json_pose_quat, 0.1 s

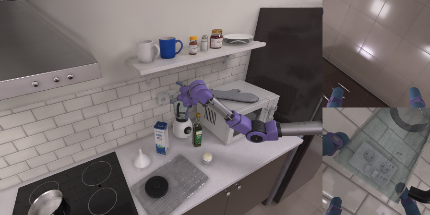R 722 -673 1254, 21 -76 -62, 96 27 0, 112, tips 0 -68 179, 123 0 175, 1 63 179, -116 0 177. L 468 408 1262, 43 5 -90, 13 -99 1, 195, tips 0 110 179, 110 0 179, 0 -110 179, -110 0 179. Camera 849 305 1816, 1 -85 -53, -100 3 -7
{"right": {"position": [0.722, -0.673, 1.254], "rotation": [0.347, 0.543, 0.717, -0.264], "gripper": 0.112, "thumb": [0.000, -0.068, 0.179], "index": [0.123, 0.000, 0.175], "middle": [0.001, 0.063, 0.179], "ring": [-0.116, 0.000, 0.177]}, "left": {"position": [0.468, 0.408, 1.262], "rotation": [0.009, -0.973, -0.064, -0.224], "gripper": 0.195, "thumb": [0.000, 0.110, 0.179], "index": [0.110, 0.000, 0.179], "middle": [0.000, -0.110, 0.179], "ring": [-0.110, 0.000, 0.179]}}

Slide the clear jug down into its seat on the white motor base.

{"right": {"position": [0.715, -0.716, 1.240], "rotation": [0.346, 0.555, 0.706, -0.271], "gripper": 0.097, "thumb": [0.000, -0.041, 0.173], "index": [0.130, 0.000, 0.170], "middle": [-0.002, 0.024, 0.167]}, "left": {"rotation": [0.010, -0.973, -0.064, -0.223]}}
